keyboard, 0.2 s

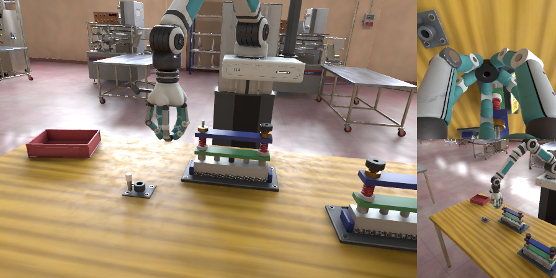R -101 290 762, 1 100 0, 95 -1 32, 27, tips 0 -21 146, 21 -6 146, 13 18 146, -12 17 146, -20 -6 146. Camera 411, 2 37 93, 100 -4 0

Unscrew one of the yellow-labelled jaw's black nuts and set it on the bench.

> a10 f28 w2 e8 x15
